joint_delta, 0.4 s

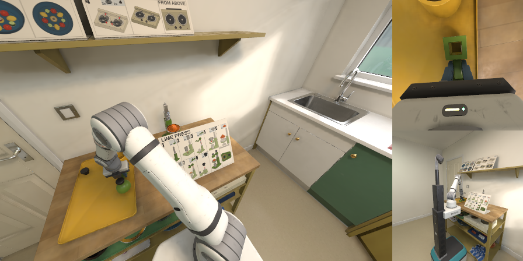R joints -32 41 101 -14 28 49, 575 286 40, 21 -1 -98, -10 -99 -1, 20. Torso joints 564. Base. Camera 2 112 726, 69 -35 -63, -46 -89 0

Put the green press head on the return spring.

R565429476553580365490
